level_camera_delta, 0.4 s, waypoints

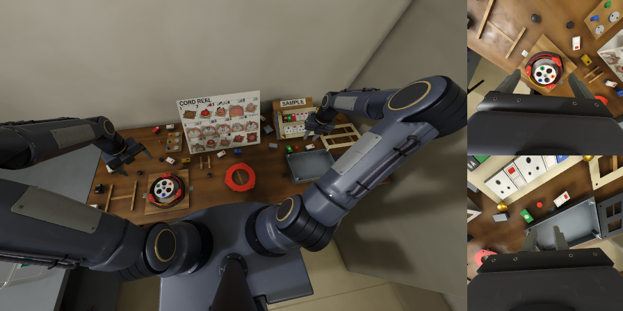R 380 629 466, 0 100 -1, 97 0 -22, 33. L -392 570 285, 0 100 0, 71 0 71, 100. Base. Camera 1588, 0 87 50, 100 0 0

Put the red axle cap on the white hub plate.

R492609532501515500500 L440400549499551500500 B500500500
